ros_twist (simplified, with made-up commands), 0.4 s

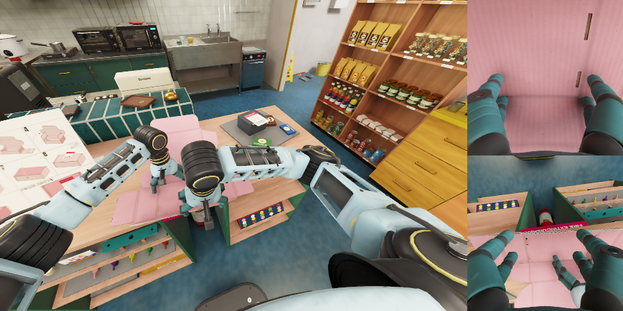R 372 -21 965, 23 7 -97, 5 100 9, 86, tips 19 -51 131, 19 51 132, -19 51 131, -19 -51 132. L 540 78 881, -1 0 -100, 7 100 0, 112, tips 19 66 131, 19 -66 131, -19 -66 131, -19 66 131. Base. Head -20 45. Camera 131 -28 1386, 66 -24 -71, -34 -94 0

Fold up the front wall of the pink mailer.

right_twist: {linear: {x: 0.002, y: 0.020, z: -0.003}, angular: {x: -0.10, y: -0.04, z: -0.04}}
right_gripper: {position: 0.086}
right_thumb: {thumb_x: 0.000, thumb_y: 0.000, thumb_z: 0.000}
right_index: {index_x: 0.000, index_y: 0.000, index_z: 0.000}
right_middle: {middle_x: 0.000, middle_y: 0.000, middle_z: 0.000}
right_ring: {ring_x: 0.000, ring_y: 0.000, ring_z: 0.000}
left_twist: {linear: {x: -0.033, y: 0.002, z: -0.023}, angular: {x: 0.00, y: 0.00, z: 0.00}}
left_gripper: {position: 0.112}
left_thumb: {thumb_x: 0.000, thumb_y: 0.000, thumb_z: 0.000}
left_index: {index_x: 0.000, index_y: 0.000, index_z: 0.000}
left_middle: {middle_x: 0.000, middle_y: 0.000, middle_z: 0.000}
left_ring: {ring_x: 0.000, ring_y: 0.000, ring_z: 0.000}
cmd_vel: {linear: {x: 0.000, y: 0.000}, angular: {z: 0.000}}
head: {pan: 0.00, tilt: 0.00}
